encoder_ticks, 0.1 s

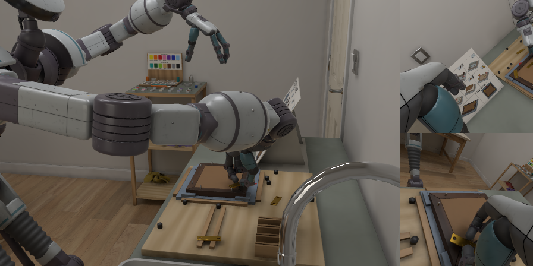R joints 114 21 -96 72 126 -80 -87, 734 34 59, -2 -2 -100, -69 73 0, 3, tips 24 42 133, 27 75 135, 9 56 79. L joints 84 95 -28 119 97 -76 14, 553 475 371, 0 0 -100, -97 25 0, 119, tips 21 14 152, 30 -130 154, 6 -130 154. Torso joints 419. Base. Camera 855 -1153 574, -19 94 -29, 98 19 -2
3350,2288,961,2870,3479,1134,1056,3,24,42,133,27,75,135,9,56,79,3001,3131,1726,3404,3157,1188,2202,119,21,14,152,30,-130,154,6,-130,154,419,0,0,2048

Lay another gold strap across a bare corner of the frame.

3347,2287,961,2869,3476,1136,1059,0,25,49,130,28,68,132,9,56,79,3001,3131,1726,3405,3157,1188,2203,119,21,13,152,30,-130,154,6,-130,154,419,0,0,2048
